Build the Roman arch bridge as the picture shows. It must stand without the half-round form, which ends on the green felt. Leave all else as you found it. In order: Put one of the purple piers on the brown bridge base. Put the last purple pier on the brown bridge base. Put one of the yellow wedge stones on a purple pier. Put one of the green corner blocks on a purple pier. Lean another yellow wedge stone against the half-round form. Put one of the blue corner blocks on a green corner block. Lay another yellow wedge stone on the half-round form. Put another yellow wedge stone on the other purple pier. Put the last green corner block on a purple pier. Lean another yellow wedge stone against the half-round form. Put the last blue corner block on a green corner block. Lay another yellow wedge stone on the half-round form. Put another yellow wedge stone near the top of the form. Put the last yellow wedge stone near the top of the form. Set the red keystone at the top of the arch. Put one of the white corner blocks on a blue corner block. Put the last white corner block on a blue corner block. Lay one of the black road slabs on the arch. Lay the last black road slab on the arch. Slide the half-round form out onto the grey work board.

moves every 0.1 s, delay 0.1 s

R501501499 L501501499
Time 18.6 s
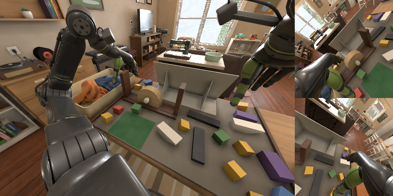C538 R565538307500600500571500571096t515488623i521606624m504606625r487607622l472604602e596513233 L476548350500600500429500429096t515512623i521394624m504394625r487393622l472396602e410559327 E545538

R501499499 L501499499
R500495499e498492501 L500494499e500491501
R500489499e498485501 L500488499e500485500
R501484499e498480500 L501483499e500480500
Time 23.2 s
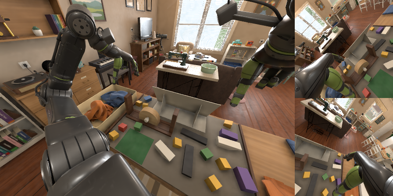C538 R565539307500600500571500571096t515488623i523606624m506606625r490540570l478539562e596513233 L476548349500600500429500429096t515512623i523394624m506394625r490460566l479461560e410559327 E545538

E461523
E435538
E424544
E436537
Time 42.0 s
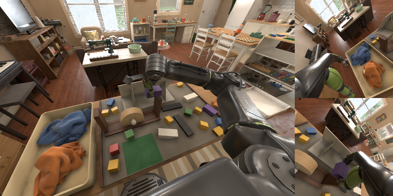C545 R501587350517598506467500595040t515519624i524574625m506574625r490542556l478542551e577561328 L380547258500600500535500406096t515512623i523394624m506394625r490460566l479461560e373558189 E480545

R482547491e485519502
R497545497500499501500e500521497
R506542500e508518496
R508528502500499501500
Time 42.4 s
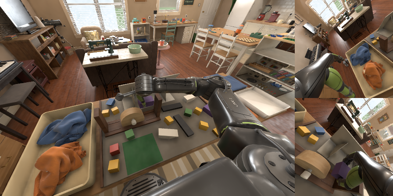C545 R494605347517598505466501594040t515519624i524574625m506574625r490542556l478542551e570567330 L380547258500600500535500406096t515512623i523394624m506394625r490460566l479461560e373557189 E480545

R506519500
R503509500
hold
hold
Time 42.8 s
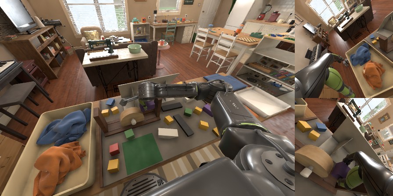C545 R495611348516599506466500594040t515519624i524574625m506574625r490542556l478542551e573570328 L380546258500600500535500406096t515512623i523394624m506394625r490460566l479461560e373557189 E480545

hold
hold
hold
R502500499
hold
R502501500
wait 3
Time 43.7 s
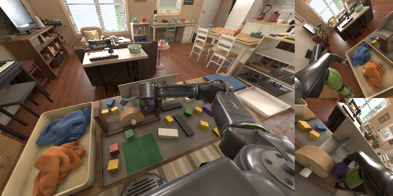C545 R495611348516599506466500594040t515519624i524574625m506574625r490542556l478542551e573570328 L380546258500600500535500406096t515512623i523394624m506394625r490460566l479461560e373557189 E480545

R504504500501500499500t500518497i500492499m499491497r500501500
R506508501501500498500
R508514502501501497500
R509517502502501497500
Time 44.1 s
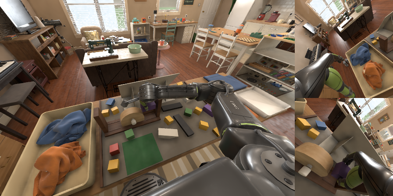C545 R497613348518598507466500594040t515519624i524574625m506574625r490543556l478542551e574571328 L380546258500600500535500406096t515512623i523394624m506394625r490460566l479461560e373557189 E480545

R507520501
R504521500
R502521500
R502521500
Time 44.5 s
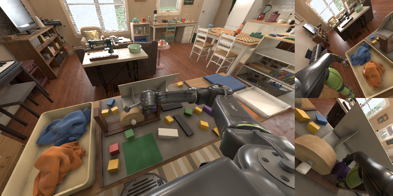C545 R499622349520598508466499594040t515519625i524574625m506574625r490543556l478542551e575574327 L380546258500600500535500406096t515512623i523394624m506394625r490460566l479461560e373557189 E480545

R501522500498500500500
R501521500496500499500e498502500
R501518500496500499500
R501514501497500499500
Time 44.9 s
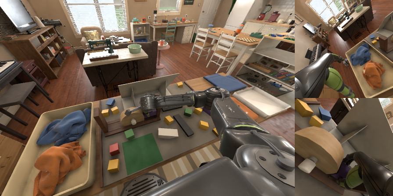C545 R499631349521598504466503594040t515519625i524574625m506574625r490543556l478542551e574578326 L380546258500600500535500406096t515512623i523394624m506394625r490460566l479461560e373557189 E480545

R501511500497500499500
R501507500
hold
R502501499500500500500
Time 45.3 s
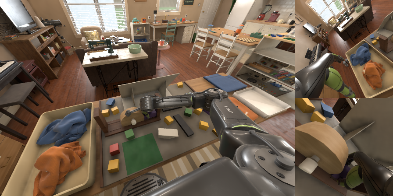C545 R499635349523597501467507594040t515519625i524574625m506574625r490543556l478542551e573579326 L380546258500600500535500406096t515512623i523394624m506394625r490460566l479461560e373557189 E480545

hold
hold
R501503500
R501504501499499501500
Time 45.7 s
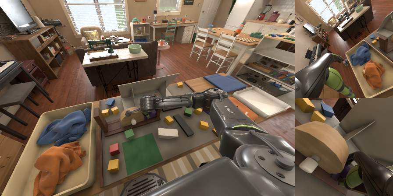C545 R499635349523597501467507594040t515519625i524574625m506574625r490543556l478542551e573579325 L380546258500600500535500406096t515512623i523394624m506394625r490460566l479461560e373557189 E480545

R501504501
R501503501500500501500
R500502502
R500501502
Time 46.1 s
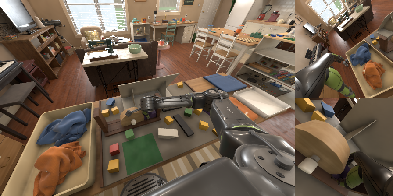C545 R499636350522598500466508594040t515519625i524574625m506574625r490543556l478542551e574580325 L380546258500600500535500406096t515512623i523394624m506394625r490460566l479461560e373557189 E480545

R501501500503500501500
R502502498506500502500
R502502497506500502500
R502502497
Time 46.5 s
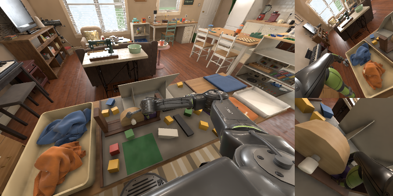C545 R499637350520598506466501594040t515519625i524574625m506574625r490543556l478542551e575581325 L380546258500600500535500406096t515512623i523394624m506394625r490460566l479461560e373557189 E480545

R501502498501500501500
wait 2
Rt501514497i499494499m500494498
Rt500505500i500498500m500498500
Rt500499500i500501500m500501500
Rt500497500i500503500m500503500
Rt500495500i500505500m500505500
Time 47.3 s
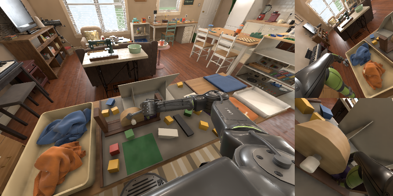C545 R499637349519598507466500594042t514518625i524575626m506575625r490543556l478542551e575581324 L380546258500600500535500406096t515512623i523394624m506394625r490460566l479461560e373557189 E480545

Rt500489500i500511500m500511500r500498503l500498504
Rt501492500i500509500m500508500r500499503l500499503
Ri500505500r500498506l501498506
R501499500r500500504
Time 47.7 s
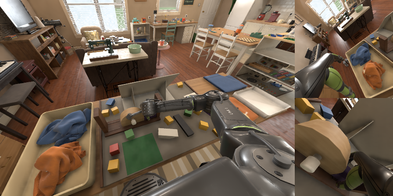C545 R499637349519598507466500594061t515508625i524585626m506585625r490542559l478540553e575581324 L380546258500600500535500406096t515512623i523394624m506394625r490460566l479461560e373557189 E480545

R502491500t500501500r500500504l500500503
R502481500r500500502l500500502
R500466500500503500500r500500502e498482507
R500452501500507501500e493477509
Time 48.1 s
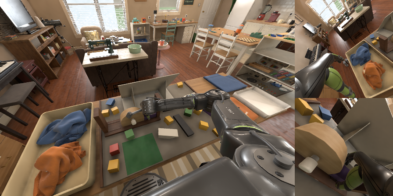C545 R499631349519598507467500594062t515508625i524586626m506585625r490541564l478539558e575578326 L380546258500600500535500406096t515512623i523394624m506394625r490460566l479461560e373557189 E480545

R500444503500511502500r500499501l501500501e490474510
R502442506500514502500r500499501e489472510
R513445510499515502500l500500501e497473506
R526452514499515502500r500500501e511466501
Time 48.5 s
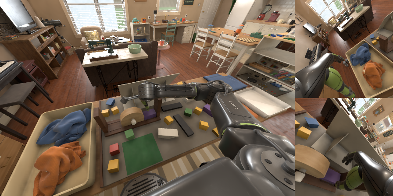C545 R499609351517598504481499598062t515509625i524586626m506585625r490540565l479539559e572569329 L380546258500600500535500406096t515512623i523394624m506394625r490460566l479461560e373557189 E480545

R541466516500515502500e527470494
R552479517500515502500e534482488
R558492516500515502500e540493482
R559499515500515502500
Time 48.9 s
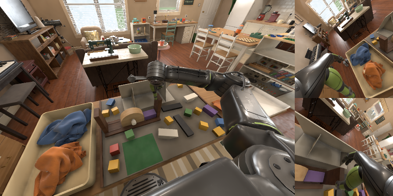C545 R515593357514599500504500600062t515509625i524586626m506585625r490540566l478539560e583559326 L380546258500600500535500406096t515512623i523394624m506394625r490460566l479461560e373557189 E480545

R559505514501515502500
R559512512501515502500
R559515509501515502500
R558518507501515502500
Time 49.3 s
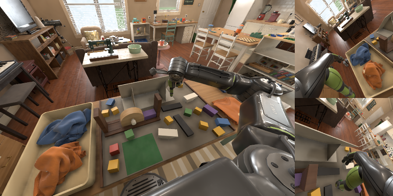C545 R540595364510599498527500596062t515509625i524586626m506585625r490540566l478539560e600560315 L380546258500600500535500406096t515512623i523394624m506394625r490460566l479461560e373557189 E480545

R558521505501515502500
R556523504501515502500
R555526502501515501500
R555528501501515501500
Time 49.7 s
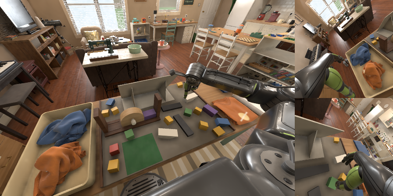C545 R565604367506600497548500588062t515509625i524586626m506585625r490540566l478539560e613560302 L380546258500600500535500406096t515512623i523394624m506394625r490460566l479461560e373557189 E480545

R554530499502515502500
R552531498502515502500
R551532497502515501500
R549531497502514501500
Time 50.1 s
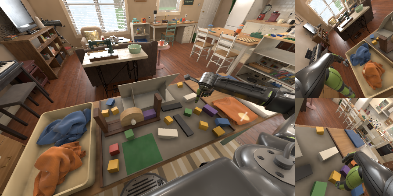C545 R588616367503600497567500575062t515509625i524586626m506585625r490540566l478539560e620558291 L380546258500600500535500406096t515512623i523394624m506394625r490460566l479461560e372557189 E480545

R542528497502512501500
R534524497501511501500
R524518498501508500500
R515512498501505500500
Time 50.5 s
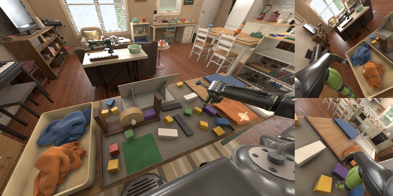C545 R607629366500600499580500561062t515509625i524586626m506585625r490540566l478539560e622557287 L380546258500600500535500406096t515512623i523394624m506394625r490460566l479461560e372557189 E480545

R507506499
hold
hold
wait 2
R499501500
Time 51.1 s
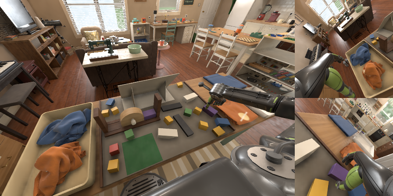C545 R611631365500600500582500557062t515509625i524586626m506585625r490540566l478539560e622557287 L380546258500600500535500406096t515512623i523394624m506394625r490460566l479461560e372557189 E480545

R498502500
R498502500
hold
hold
R500506499
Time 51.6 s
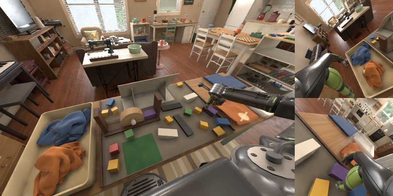C545 R611632365500600500582500557062t515509625i524586626m506585625r490540566l478539560e622557287 L380546258500600500535500406096t515512623i523394624m506394625r490460566l479461560e372557189 E480545

R500512499501500500500
R500517500
R500520500t500503500i499496500m501495500
R500517500
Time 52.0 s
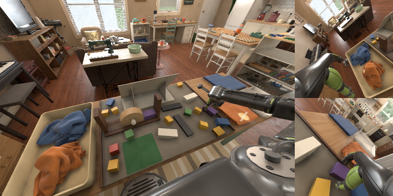C545 R611637365500600501582499557062t515509625i524586626m506585625r490540566l478539560e621559288 L380546258500600500535500406096t515512623i523394624m506394625r490460566l479461560e372557189 E480545

R500510500t500504500i500496500m500495500
R500505500t500503500i500496500m500495500
R501502501t500504500i500495500m499500500
R501501501i500495500m500501500
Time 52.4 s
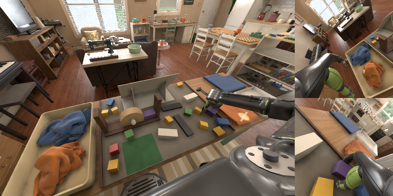C545 R611641365500600501582499557053t515512625i524581626m506580625r490540566l478539560e621560289 L380546258500600500535500406096t515512623i523394624m506394625r490460566l479461560e372557189 E480545

R501501501t500504500i500495500
R501501501t500504500i500499500
R501501501t500504500
Rt500505500
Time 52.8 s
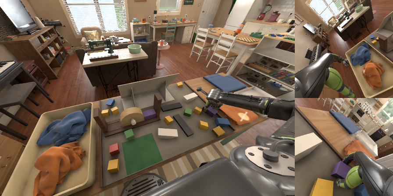C545 R611641366500600501582499557047t515517625i524576626m506581625r490540566l478539560e621560289 L380546258500600500535500406096t515512623i523394624m506394625r490460566l479461560e372557189 E480545

Rt500504499i500496499m500498499
Rt500510498i500492499m500494499r500500497l500500498
Rt501515496i499490498m500492498l501500497
Rt501516497r500500497
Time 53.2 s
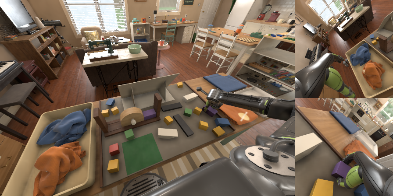C545 R612641366500600501582499557043t515519624i524576625m506578625r490540565l478539559e621560289 L380546258500600500535500406096t515512623i523394624m506394625r490460566l479461560e372557189 E480545

Rt502516497i499488498m500494499r500500497l501501497
R500499499
R500491499r500500497l500500498
R498482499r500500497l500500498
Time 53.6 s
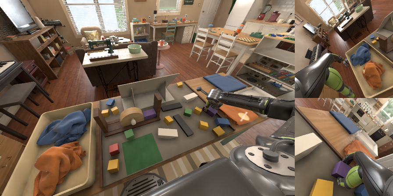C545 R612641366500600501582499557040t515520624i524575625m507576625r490540561l479540555e621560289 L380546258500600500535500406096t515512623i523394624m506394625r490460566l479461560e372557189 E480545

R484475494
R469471487r499501497l500501498
R457473483
R451476481
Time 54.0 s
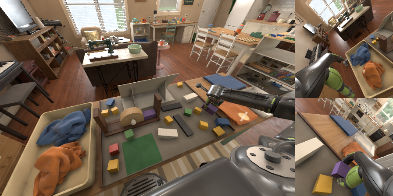C545 R605631363500600501582499557040t515520624i524575625m507576625r490541558l479540553e622557287 L380546258500600500535500406096t515512623i523394624m506394625r490460566l479461560e372557189 E480545

R448478480i498489498r500501499l500501499
R447480479
R447481480e487506524
R446482481r500501499l500500499e482507529
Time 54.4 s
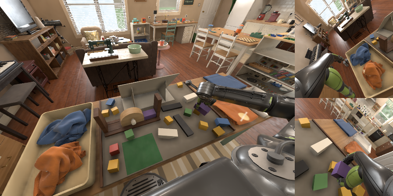C545 R580619353500600501582499557040t515520624i524575625m507576625r490542557l478542552e618560294 L380546258500600500535500406096t515512623i523394624m506394625r490460566l479461560e372557189 E480545

R446482481
R446485481
R451487485499499500500e469496537
R457489487499498500500e468477535
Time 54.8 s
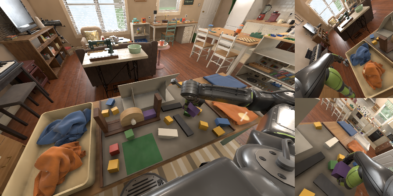C545 R560612346500600501582499557040t515520624i524575625m507576625r490543556l478542551e610564305 L380546258500600500535500406096t515512623i523394624m506394625r490460566l479461560e373557189 E480545

R459488487500495500500e469471531
R453488486500488500500e464475529 Le499496501
R447489485499482501500e459472527
R444489485499480501500e454462524
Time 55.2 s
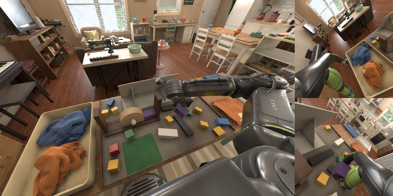C545 R537606339500600501574499567040t515520624i524575625m507576625r490543556l478542551e591551322 L380546258500600500535500406096t515512623i523394624m506394625r490460566l479461560e373557189 E480545

R443490487499479500500e449455520
R443492488500478500500t503517496e446454513
R444493489500478500500e451468509
R444495490499479500500e454484507
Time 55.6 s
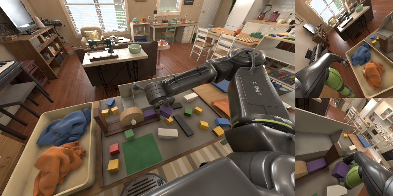C545 R515602334500600501552499585040t515520624i524575625m507576625r490543556l478542551e574537327 L380546258500600500535500406096t515512623i523394624m506394625r490460566l479461560e373557189 E480545

R443497492499479501500e456492505
R442499493500478501500e458495503
R442502494500478501500e459499501
R442505496499479501500e462503500
